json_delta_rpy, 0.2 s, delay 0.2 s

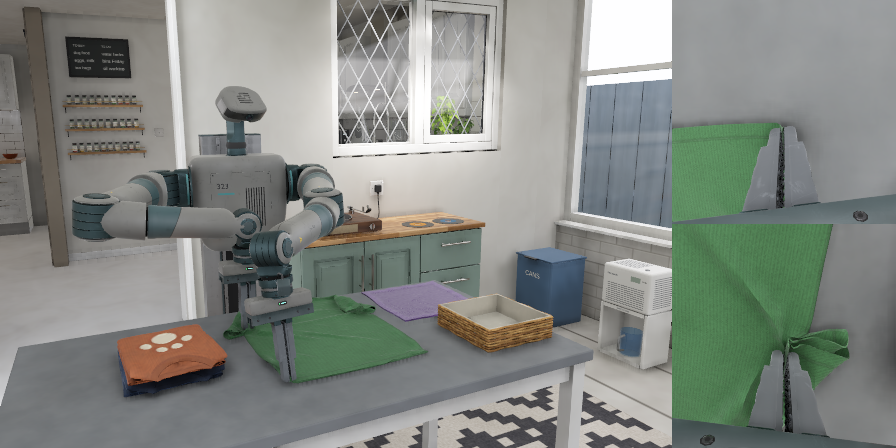R 506 -54 17, 0 -3 -100, 15 -99 3, 4. L 807 -17 16, 13 7 -99, 14 -99 -5, 3. Base. Camera 1800 -228 517, -94 30 -19, 31 95 -1

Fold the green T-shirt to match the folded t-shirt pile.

{"right": {"grip": 0.02}, "left": {"position": {"x": -0.2, "y": 0.3, "z": 0.0}}}
